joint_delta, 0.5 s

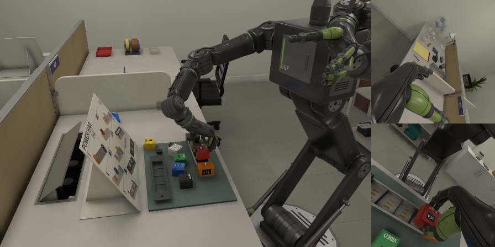R joints 75 12 -95 58 115 -96 -121, 440 -58 99, -3 0 -100, -97 23 3, 40, tips 16 19 124, 23 74 125, 6 74 125, -10 43 56, -22 42 51. L joints 15 125 14 140 -119 78 15, 421 369 557, 99 -6 -14, -1 -94 34, 96, tips 15 12 123, 21 -106 124, 4 -106 125, -13 -107 122, -28 -104 102. Torso joints 439. Base. Camera 929 848 734, -37 -81 -46, -90 43 -1

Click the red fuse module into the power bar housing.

R475494499485480524479484t506551476i498474492m499475489r500500500l501500500 L500500500500500500500500 B500500500
